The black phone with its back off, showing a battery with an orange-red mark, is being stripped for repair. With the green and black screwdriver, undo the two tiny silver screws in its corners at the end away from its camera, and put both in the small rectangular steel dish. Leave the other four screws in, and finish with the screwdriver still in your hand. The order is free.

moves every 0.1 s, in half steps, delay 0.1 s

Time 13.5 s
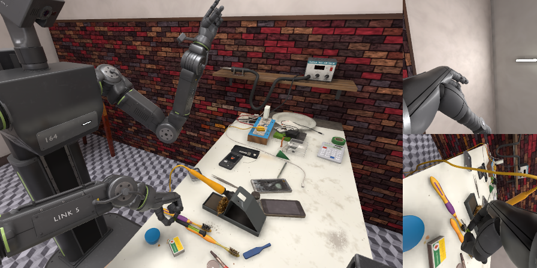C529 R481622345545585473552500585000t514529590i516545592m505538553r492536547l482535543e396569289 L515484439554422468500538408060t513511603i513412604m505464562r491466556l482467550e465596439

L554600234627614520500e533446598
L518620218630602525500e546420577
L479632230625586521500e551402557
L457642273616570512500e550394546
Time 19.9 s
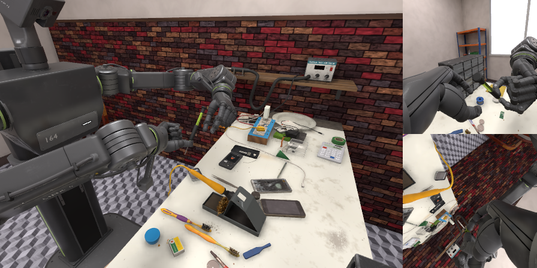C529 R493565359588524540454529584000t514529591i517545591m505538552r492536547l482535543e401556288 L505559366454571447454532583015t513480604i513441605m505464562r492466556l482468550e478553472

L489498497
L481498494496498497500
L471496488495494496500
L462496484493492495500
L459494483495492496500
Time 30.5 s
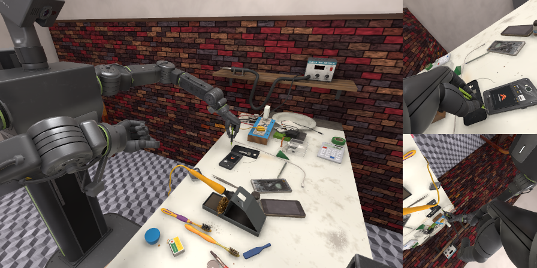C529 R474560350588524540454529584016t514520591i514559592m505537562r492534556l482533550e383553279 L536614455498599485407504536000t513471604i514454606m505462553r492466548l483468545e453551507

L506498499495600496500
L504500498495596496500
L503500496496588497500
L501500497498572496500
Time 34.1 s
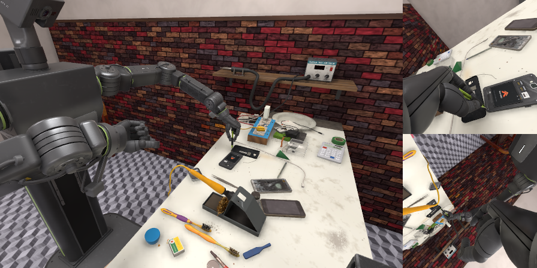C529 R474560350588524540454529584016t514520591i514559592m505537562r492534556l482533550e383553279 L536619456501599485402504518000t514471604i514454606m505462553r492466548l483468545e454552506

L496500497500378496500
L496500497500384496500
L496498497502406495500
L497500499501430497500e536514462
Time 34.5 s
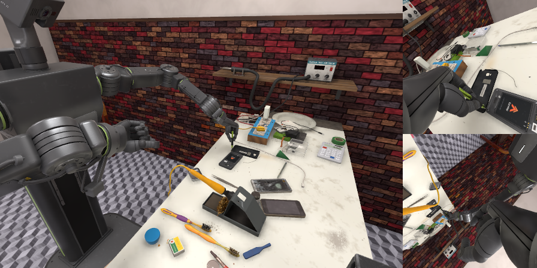C529 R474560350588524540454529584016t514520591i514559592m505537562r492534556l482533550e383553279 L536619456512599488410505456000t514471604i514454606m505462553r492466548l483468545e457555503

L497500499502444499500
L496500497500448500500
L496502493500450500500e539484458
L496502493500450500500e552452445
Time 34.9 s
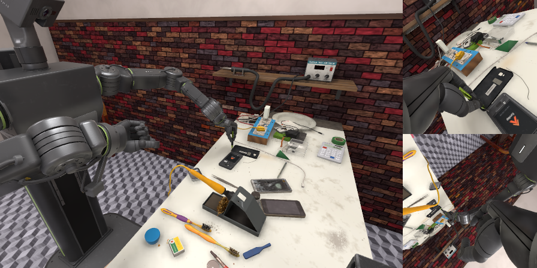C529 R474560350588524540454529584016t514520591i514559592m505537562r492534556l482533550e383553279 L536619456516598493430506429000t514471604i514454606m505462553r492466548l483468545e462557497

Re503498501 L496502497501448502500e556422436
Re503500501 L497500504503446501500e556416427
L499496507503452501500e544432433
L501494506502468499500
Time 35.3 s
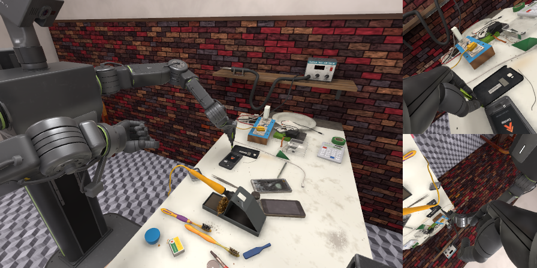C529 R474560350588524540454529584016t514520591i514559592m505537562r492534556l482533550e383552279 L536619454517599497452505412000t514471604i514454606m505462553r492466548l483468545e470548488

L501492506502492499500
L500490504502518499500e495486507
L497488504500550500500e475490538
L499492503501590502500e447514579
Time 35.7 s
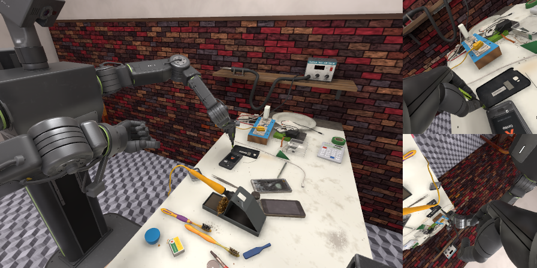C529 R474560350588524540454529584016t514520591i514559592m505537562r492534556l482533550e383553279 L536618455517598498455506411000t514471604i514454606m505462553r492466548l483468545e473542485

Re504502503 L499496503501622502500e422538604
L503498505502642499500
L504494507501642497500
L503494505500630496500
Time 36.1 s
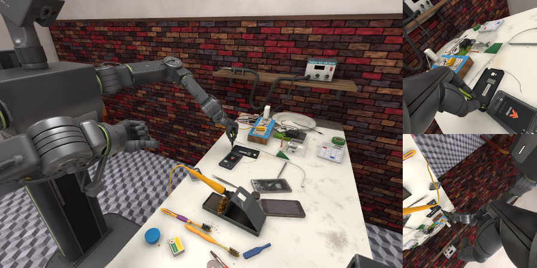C529 R474560350588524540454529584016t514520591i514559592m505537562r492534556l482533550e383553279 L537618455511599489410505457000t514471604i514454606m505462553r492466548l483468545e463546498

L501494502498616496500
L503494501498604496500
L505492502498594496500
L507492501498588496500
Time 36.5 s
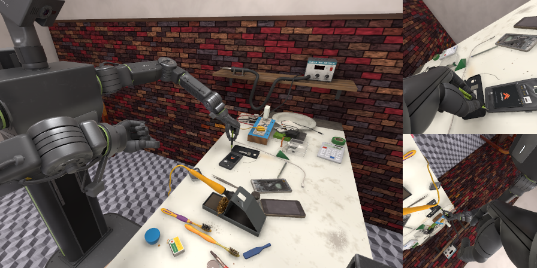C529 R474560350588524540454529584016t514520591i514559592m505537562r492534556l482533550e383553279 L536618455501599485402504521000t514471604i514454606m505462553r492466548l483468545e455547505

L507494501498588496500e524514478
L505494497499598498500
L503494494499612498500
L501492490496606497500
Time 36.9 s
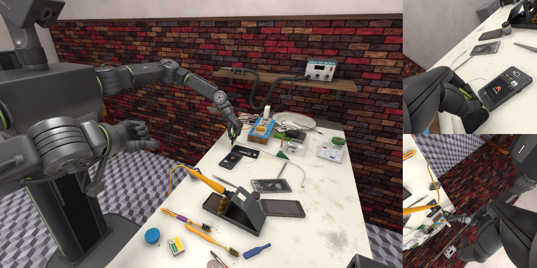C529 R474560350588524540454529584016t514520591i514559592m505537562r492534556l482533550e383553279 L537618456494599487425504566000t514471604i514454606m505462553r492466548l483468545e458549503

L501496488495590498500
L498500492495558498500
L497502495
L497504499
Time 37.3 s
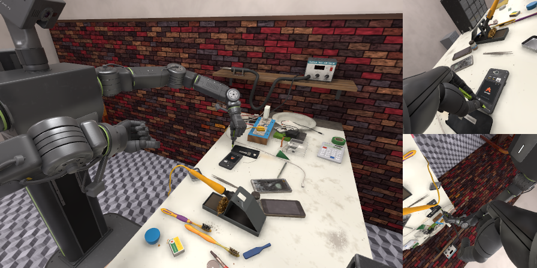C529 R474560350588524540454529584016t514520591i514559592m505537562r492534556l482533550e383553279 L538618455489599489464506593000t514471604i514454606m505462553r492466548l483468545e467553493

L496506500502502499500
hold
L497502499
hold
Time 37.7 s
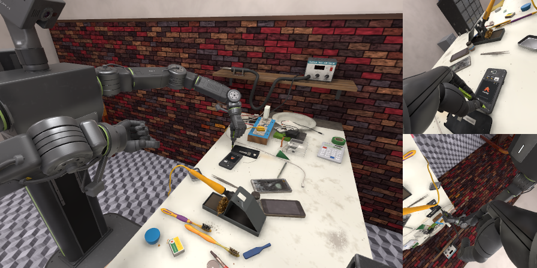C529 R474560350588524540454529584016t514520591i514559592m505537562r492534556l482533550e383553279 L538619455489599489466506594000t514471604i514454606m505462553r492466548l483468545e468554492

hold
hold
L498500501500476500500
L496500502502448499500
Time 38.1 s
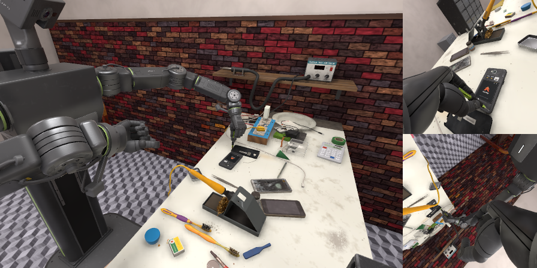C529 R474560350588524540454529584016t514520591i514559592m505537562r492534556l482533550e383553279 L538619455489599489466506594000t514471604i514454606m505462553r492466548l483468545e468554491

L496500505502416499500
L494500506502398499500
L493500504499394498500
L493500499496402497500e463480536
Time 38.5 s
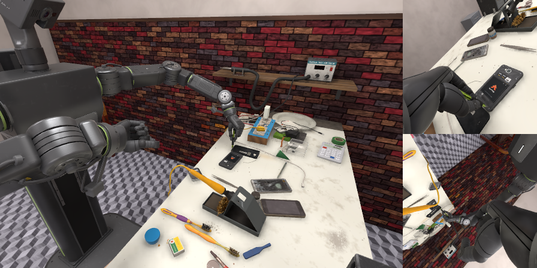C529 R474560350588524540454529584016t514520591i514559592m505537562r492534556l482533550e383553279 L538619456493599488428504569000t514471604i514454606m505462553r492466548l483468545e461551500

L494500497496410497500
L493500495496412497500
L494500497498408496500
L495500498498400496500
